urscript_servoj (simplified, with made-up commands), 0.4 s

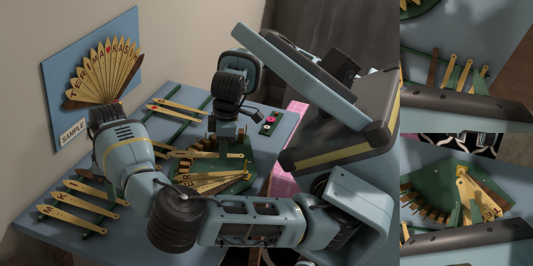R joints 142 10 -86 103 -74 93 -111, 420 24 892, 1 -1 -100, -42 91 -1, 18. L joints 145 44 -98 83 103 -96 47, 595 287 892, -1 -2 -100, -13 99 -2, 29. Torso joints 248. Base. Camera 45 1042 1700, 33 -75 -57, -91 -42 3
right: servoj([2.4790, 0.1811, -1.4999, 1.8025, -1.2912, 1.6303, -1.9328])
right: rq_move(212)
left: servoj([2.5245, 0.7621, -1.7122, 1.4480, 1.8045, -1.6685, 0.8149])
left: rq_move(187)
set_torso([0.248])
set_base([0.000, 0.000, 0.0000])

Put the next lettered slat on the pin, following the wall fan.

right: servoj([2.4773, 0.1829, -1.5016, 1.8066, -1.2857, 1.6199, -1.9352])
right: rq_move(228)
left: servoj([2.4291, 0.7462, -1.7193, 1.2040, 1.7328, -1.6205, 0.4645])
set_torso([0.249])
set_base([0.000, 0.000, -0.0001])
